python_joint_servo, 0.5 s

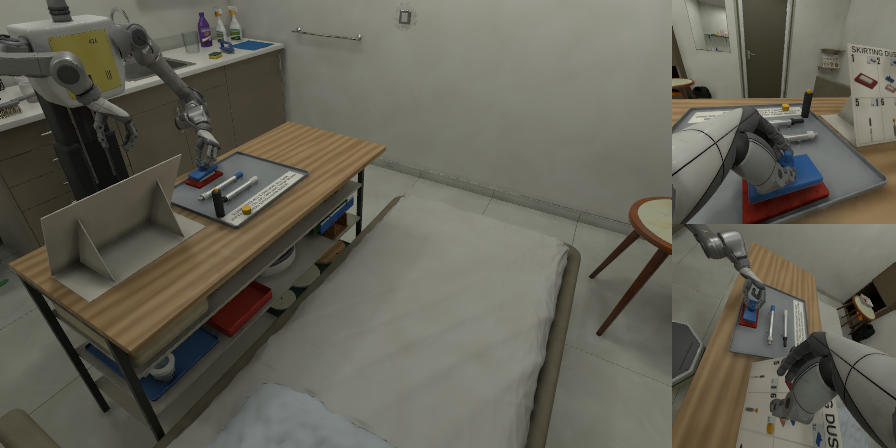R joints 83 76 -77 118 101 -61 -6, 578 -249 1124, -11 -24 -97, 41 87 -26, 36, tips 14 25 134, 25 76 136, 6 77 136, -11 78 131. L joints 4 35 -40 122 13 -44 69, 523 96 892, 10 -65 -75, -99 -1 -11, 15, tips 16 -36 134, 25 -65 135, 6 -69 136, -11 -47 60. Torso joints 811. Base. Camera 1726 -875 1630, -41 70 -58, 86 51 0
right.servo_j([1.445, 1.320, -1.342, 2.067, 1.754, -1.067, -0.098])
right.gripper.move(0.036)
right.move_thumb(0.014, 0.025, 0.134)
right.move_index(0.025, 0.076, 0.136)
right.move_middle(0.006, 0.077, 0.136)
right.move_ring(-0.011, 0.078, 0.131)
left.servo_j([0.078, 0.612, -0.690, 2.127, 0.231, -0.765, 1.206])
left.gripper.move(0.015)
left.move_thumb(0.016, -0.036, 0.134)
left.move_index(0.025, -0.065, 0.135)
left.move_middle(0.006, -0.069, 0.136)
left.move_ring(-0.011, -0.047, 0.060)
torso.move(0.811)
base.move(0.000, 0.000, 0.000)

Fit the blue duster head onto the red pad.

right.servo_j([1.444, 1.317, -1.343, 2.062, 1.755, -1.068, -0.100])
right.move_thumb(0.015, 0.025, 0.134)
right.move_middle(0.006, 0.076, 0.135)
left.servo_j([0.012, 0.565, -0.676, 2.034, 0.178, -0.586, 1.156])
left.gripper.move(0.000)
left.move_thumb(0.016, -0.052, 0.129)
left.move_index(0.024, -0.060, 0.133)
left.move_middle(0.006, -0.057, 0.131)
